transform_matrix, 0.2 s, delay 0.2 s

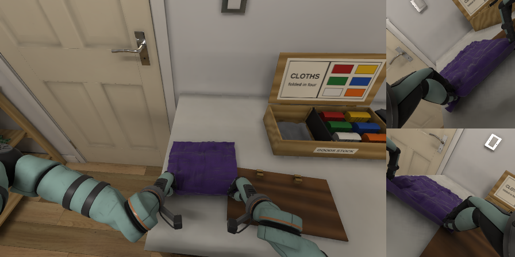R 398 -80 29, 20 29 -94, 98 3 22, 0, tips 11 36 104, 18 39 104, 4 40 107. L 398 97 27, 21 -15 -97, -98 4 -22, 0, tips 11 -34 104, 18 -39 104, 4 -41 106. Base. Head 5 38. Camera 157 8 564, 68 7 -73, 9 -100 -1
right matrix: -0.092 0.976 0.199 0.398 0.956 0.031 0.293 -0.080 0.280 0.217 -0.935 0.029; gripper: 0.000; thumb: 0.011 0.036 0.104; index: 0.018 0.039 0.104; middle: 0.004 0.040 0.107
left matrix: -0.068 -0.975 0.211 0.398 -0.988 0.037 -0.148 0.097 0.136 -0.219 -0.966 0.027; gripper: 0.000; thumb: 0.011 -0.034 0.104; index: 0.018 -0.039 0.104; middle: 0.004 -0.041 0.106
base: 0.000 0.000 0.000
head: 0.088 0.664

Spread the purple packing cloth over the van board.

right matrix: -0.095 0.985 0.141 0.394 0.981 0.068 0.183 -0.082 0.171 0.156 -0.973 0.026; thumb: 0.016 0.063 0.089; index: 0.014 0.021 0.094; middle: 0.005 0.029 0.099
left matrix: -0.088 -0.985 0.147 0.392 -0.991 0.072 -0.114 0.098 0.102 -0.155 -0.983 0.021; thumb: 0.016 -0.062 0.090; index: 0.015 -0.023 0.095; middle: 0.005 -0.029 0.099
